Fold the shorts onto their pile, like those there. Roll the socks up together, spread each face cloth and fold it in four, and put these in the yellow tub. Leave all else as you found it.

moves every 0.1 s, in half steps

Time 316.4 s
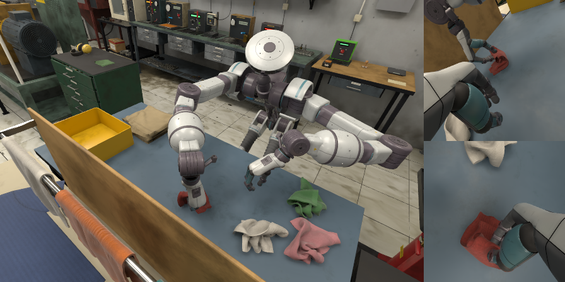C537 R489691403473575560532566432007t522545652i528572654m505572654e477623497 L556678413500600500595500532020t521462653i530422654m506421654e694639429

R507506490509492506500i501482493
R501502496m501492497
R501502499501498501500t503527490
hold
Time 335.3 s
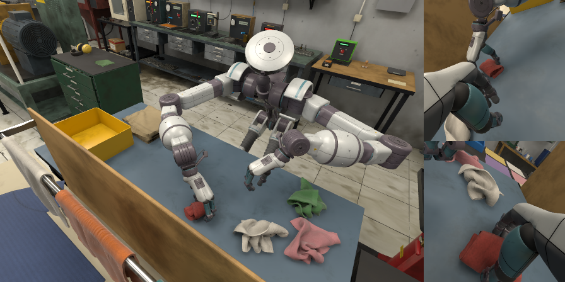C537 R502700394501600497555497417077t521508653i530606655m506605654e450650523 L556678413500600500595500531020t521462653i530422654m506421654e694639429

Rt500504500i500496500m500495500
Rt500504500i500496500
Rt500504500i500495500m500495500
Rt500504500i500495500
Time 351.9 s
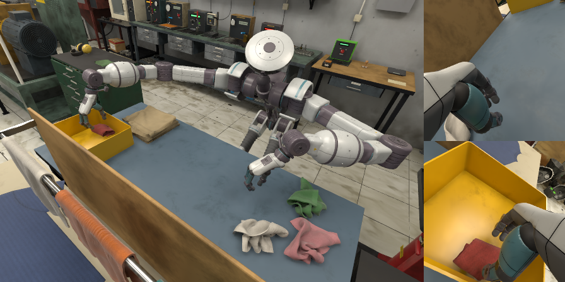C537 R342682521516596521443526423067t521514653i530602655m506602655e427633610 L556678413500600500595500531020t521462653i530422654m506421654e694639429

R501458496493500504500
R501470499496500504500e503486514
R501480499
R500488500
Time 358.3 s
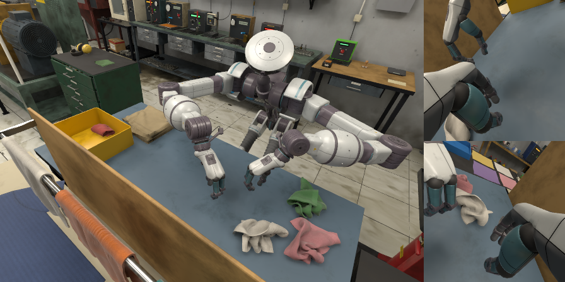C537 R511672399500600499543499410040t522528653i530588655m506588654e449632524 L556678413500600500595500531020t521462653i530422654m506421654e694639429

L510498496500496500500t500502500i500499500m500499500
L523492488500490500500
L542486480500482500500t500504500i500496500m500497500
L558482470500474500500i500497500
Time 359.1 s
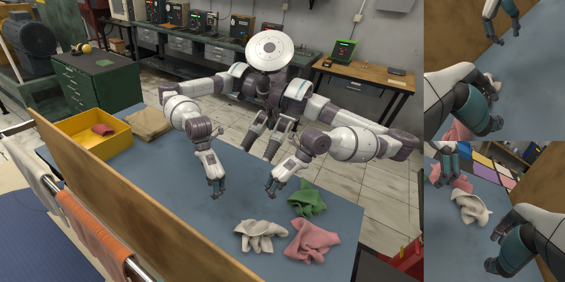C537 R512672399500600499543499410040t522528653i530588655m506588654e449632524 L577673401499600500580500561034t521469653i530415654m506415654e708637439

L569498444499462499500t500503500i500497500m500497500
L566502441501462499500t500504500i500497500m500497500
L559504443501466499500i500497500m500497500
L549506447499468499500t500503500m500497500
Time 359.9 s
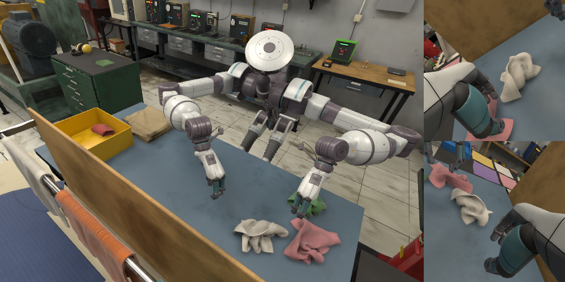C537 R512672399500600499543499410040t522528653i530588655m506588654e449632524 L594674383500600500552500585045t521475653i530410654m506409654e715637446

hold
hold
hold
L489504500500492500500
L475508500499482501500t500499500i500501500m500501500e476498476
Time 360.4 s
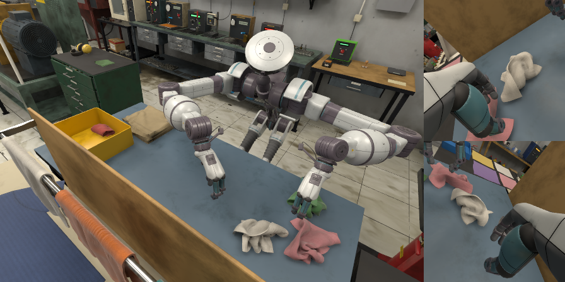C537 R512672399500600499543499410040t522528653i530588655m506588654e449632523 L594674383500600500551500586045t522475654i530410654m506409654e714637445

L458516500497472500500
L450518499497466500500t500498500
L449526500497462500500t500496499i500501500
L453528502497462500500t500498500i500501500m500501500
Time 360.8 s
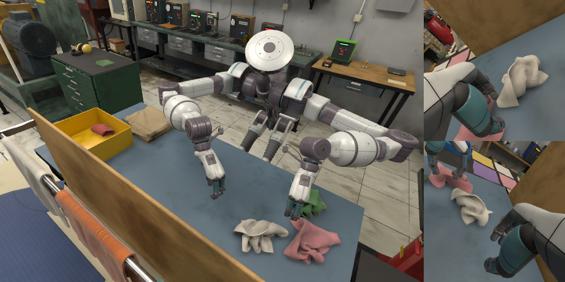C537 R511672399500600499543499410040t522528653i530588655m506588654e449632524 L585678383499600499531501595042t522473653i530411654m506410654e705638437

L463532503496464499500t500497500i500501500
L472534503499468499500t500495499i500503499m500502499
L480540503499470499500t500501500i500501500m500501500
L486542503499470499500
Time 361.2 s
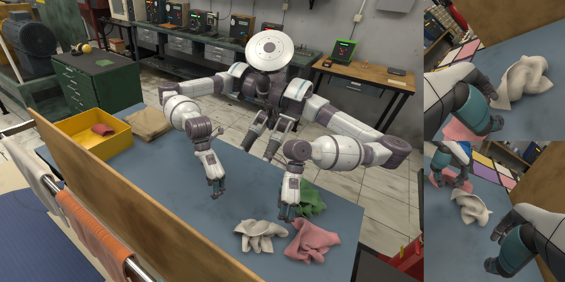C537 R512672399500600499543499410040t522528653i530588655m506588654e449632523 L578684384499600498508502600036t522469653i530413654m506412654e695641430

L489544503499476499500e469508480
L493542501500482500500
L497538503500490500500
L503532506
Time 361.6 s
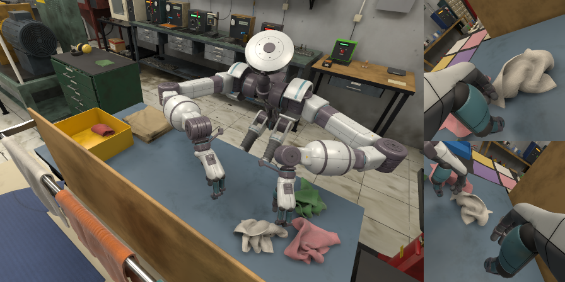C537 R511672399500600499543499410040t522528653i530588655m506588654e449632523 L577693384499600498494502600040t522472653i530412654m506412654e691643427

L506528508499500499500
L507524510
L509520511
L509516511
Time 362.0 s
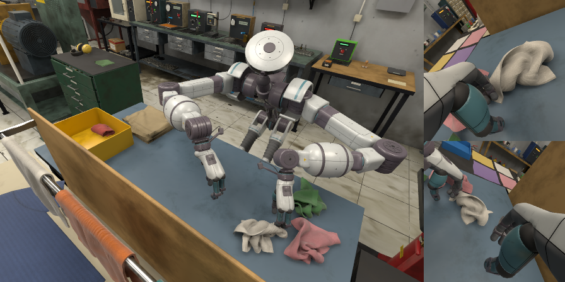C537 R512672399500600499543499410040t522528653i530588655m506588654e449632524 L578698386500600497494503600040t522472653i530412654m506412654e692645428

L507510510
L504506507
L503506503
Lt499501500
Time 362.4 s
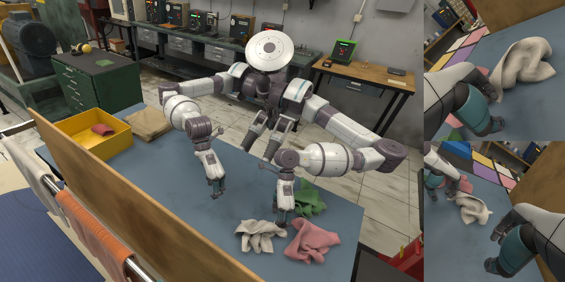C537 R512672399500600499543499410040t522528653i530588655m506588654e449632524 L579699387500600497494503600039t522471653i530412654m506412654e693645429

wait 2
L501506504i500499500
L504506510t498502500
L507506515
L507504518503500500500
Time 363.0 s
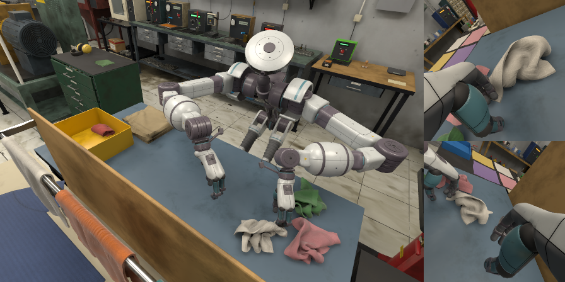C537 R512672399500600499543499410040t522528653i530588655m506588654e449632523 L580699389500600497494503600040t521471653i530411654m506412654e694645429

L509504520504500499500
L509504523504500499500i500501500
L509504520
L509504517503500500500t501499500i500502501
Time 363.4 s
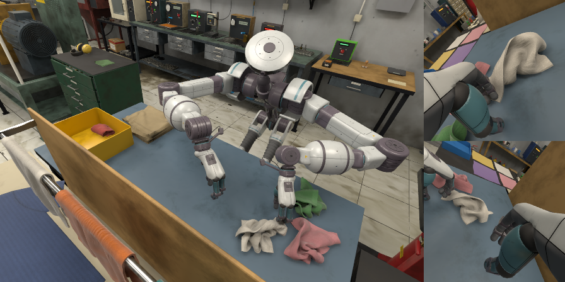C537 R512672399500600499543499410040t522528653i530588655m506588654e449632523 L581699392500600498494502600042t521473653i530411654m506412654e696645431

L507504513
L504504510504500499500
Li500502500
hold
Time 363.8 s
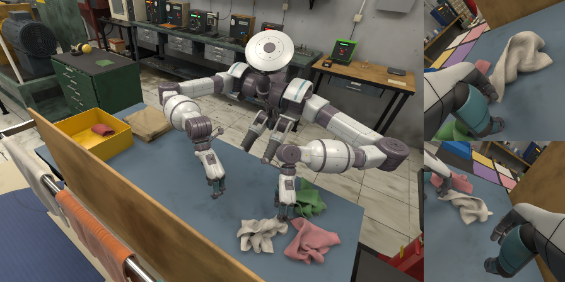C537 R512672399500600499543499410040t522528653i530588655m506588654e449632524 L583698395500600499494501600040t521472653i530412655m506412654e696644431

L499506501503500500500
Li500501499
hold
hold
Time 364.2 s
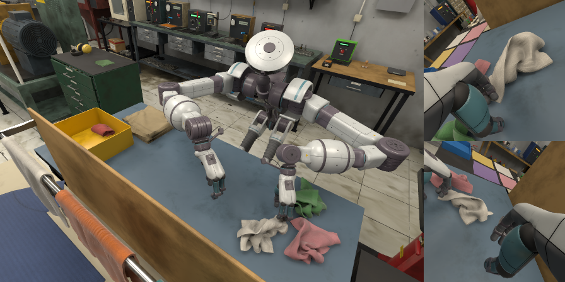C537 R512672399500600499543499410040t522528653i530588655m506588654e449632523 L583699395500600499494501600040t521472653i530413654m506412654e696645431

hold
hold
L499498501500500500500
L499490501
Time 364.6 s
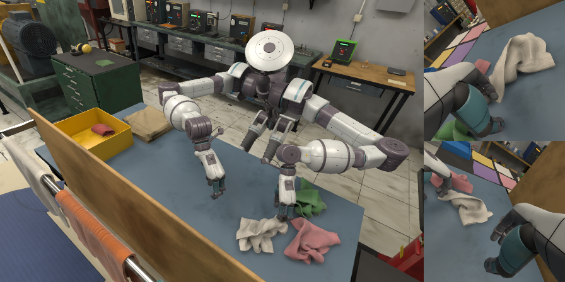C537 R512672399500600499543499410040t522528653i530588655m506588654e449632523 L583698395500600499493501600040t521472653i530413654m506412654e696644431

L497484497497502500500
L496484493i500499500
L490488485
L486494477
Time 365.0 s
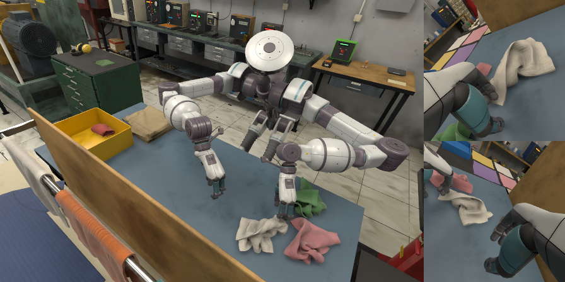C537 R512672399500600499543499410040t522528653i530588655m506588654e449632523 L582696393500600498494502600040t521472653i530412654m506412654e696644431

L486498477e484496490
L490504482e487496493
L493510490497500500500
L496520496
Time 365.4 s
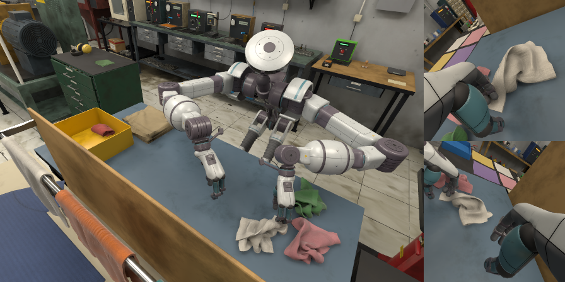C537 R511672398500600499543499410040t522528653i530588655m506588654e449632524 L579696390500600498494502600040t521472653i530412654m506412654e693644429

L499520499497500500500
L499514499
L500508500
hold
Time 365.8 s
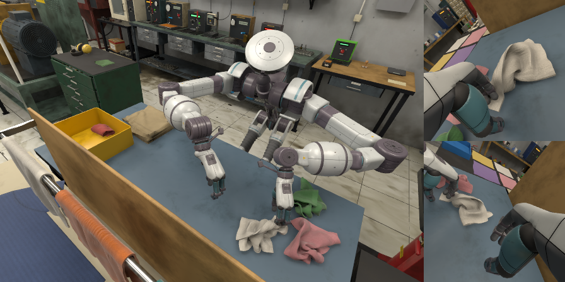C537 R512672399500600499543499410040t522528653i530588655m506588654e449632524 L579699389500600496494504600040t521472653i530412654m506412654e693645429

L500506500500500500500
Li500500501
Lm500499501
L501506499t500498500i500502500m500501500
Lt500496500
L501506496500500500500t501490498i500506498m500503499
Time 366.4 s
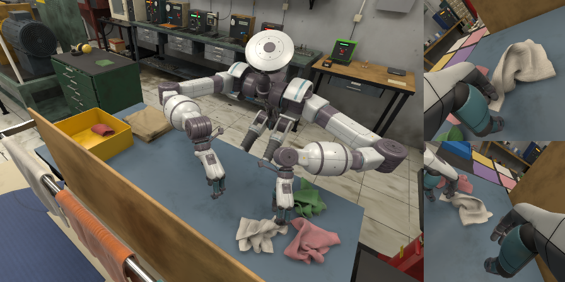C537 R512672399500600499543499410040t522528653i530588655m506588654e449632524 L579699389500600496494504600038t521471653i530413655m506413654e693645429

L500506494t501483496i500511497m500506498
L501504493499500499500t501482496i500511498m500506499
Lt502480494i500513497m500507498
L501502496t502484495i500511497m500507499
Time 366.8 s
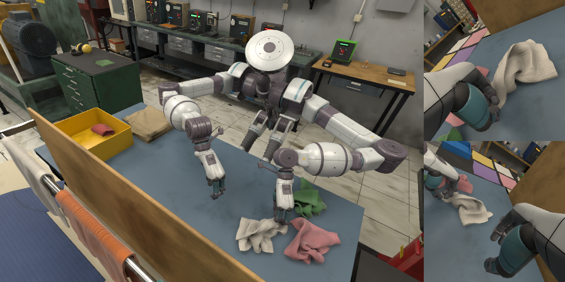C537 R512672399500600499543499410040t522528653i530588655m506588654e449632524 L579699388500600495494505600002t523447647i530429651m506421652e693645429

L501502496t501490497i500508498m500506499
L500502494499500501500t500495499i500506499m500505500
Lt500496500m500504500
L500502494
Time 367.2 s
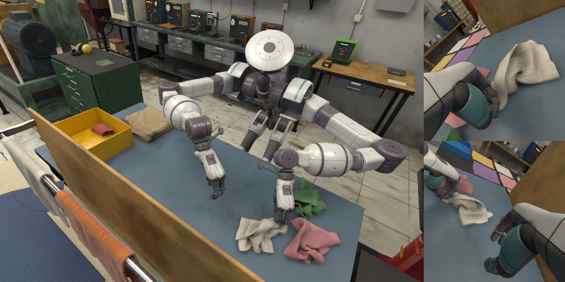C537 R512672399500600499543499410040t522528653i530588655m506588654e449632524 L579699387500600494494506600000t523445648i530431652m506428651e693645429

L500500494499500499500t500498500i499505499m500502501
L500500494m500502501
L499502496t500499500i500505499
L500502494t501495499i500507498m500502500
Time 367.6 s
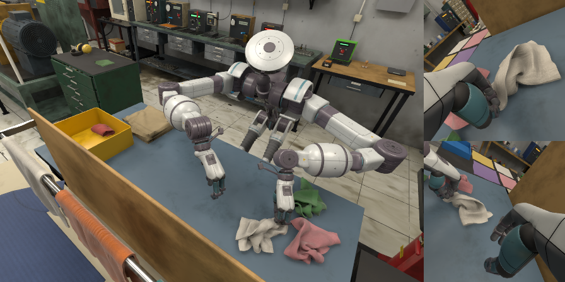C537 R512672399500600499543499410040t522528653i530588655m506588654e449632524 L579699386501600494494506600000t522446649i530431652m506430652e693645429

L501502496
L501500496t502487495i500511496m501504499
L500500494i500512496
L500500494
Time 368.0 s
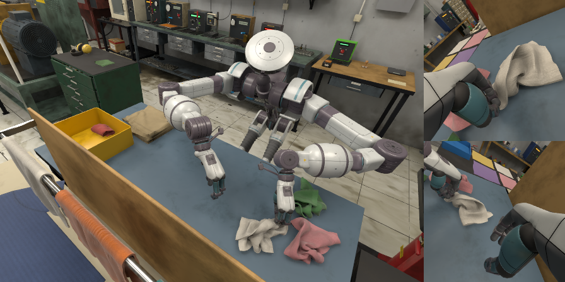C537 R512672399500600499543499410040t522528653i530588655m506588654e449632524 L579699385501600494494506600000t522444649i530432653m507434651e693645429

Lt501490496i499511496
Lt501491497
Lt502488496i499512496m500502500
Lt502485494i499514495m500503500
Lt502484493i499515494m500503499
Lt503483493i500516493m500503499
hold
Li500517493
L500502500m500503499
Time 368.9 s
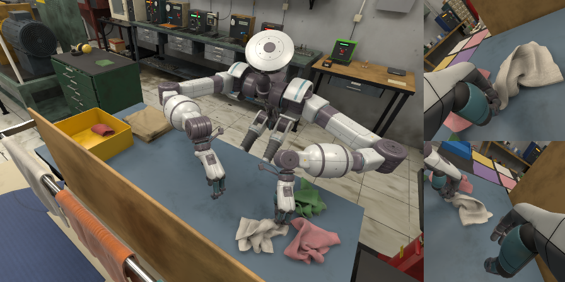C537 R512672399500600499543499410040t522528653i530588655m506588654e449632524 L579699385501600494494506600000t522443649i531432654m506436651e693645429

hold
Lt502483492
hold
L500502500504500501500t502485494i498515494m500502499
L499502501510500501500t500497499i498507498m500497501
L500500503511500500500t499510502i499498500m500492502
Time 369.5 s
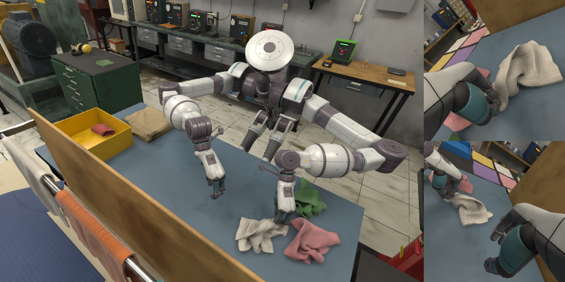C537 R512672399500600499543499410040t522528653i530588655m506588654e449632524 L579699385500600496494504600000t522444650i531432654m506436652e693645429

L500502506t499516503i500493500m500489502
L500502506t499511503i499495501m499494502
L500502506t500509502i499492501m499493502
L500504506i498493501m500493502
